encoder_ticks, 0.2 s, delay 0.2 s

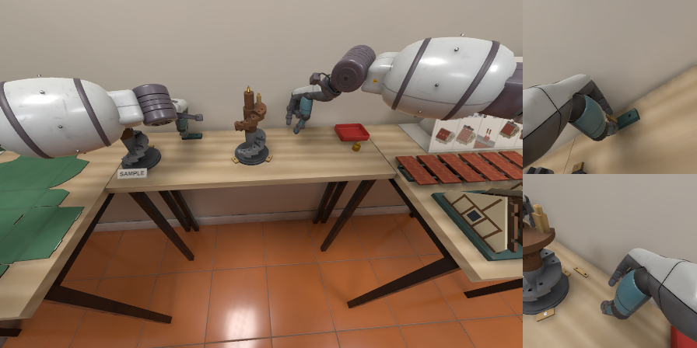R joints 129 53 -96 101 -101 48 -136, 827 -159 74, -7 25 -97, 97 26 0, 22, tips 21 28 153, 23 88 155, 9 54 93. L joints 127 52 -100 107 33 -67 75, 872 251 41, 27 16 -95, -95 -8 -29, 8, tips 22 -38 153, 23 -78 155, 9 -54 92. Torso joints 285. Base. Camera 256 -5 434, 68 -4 -73, -6 -100 0
3521,2647,956,3200,902,2599,495,22,21,28,153,23,88,155,9,54,93,3488,2639,915,3267,2424,1286,2899,8,22,-38,153,23,-78,155,9,-54,92,285,0,0,2048

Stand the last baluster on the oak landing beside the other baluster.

3521,2647,956,3200,902,2599,495,22,21,29,153,22,88,154,9,54,93,3488,2638,916,3266,2424,1286,2899,1,21,-43,153,23,-74,155,9,-54,92,285,0,0,2048
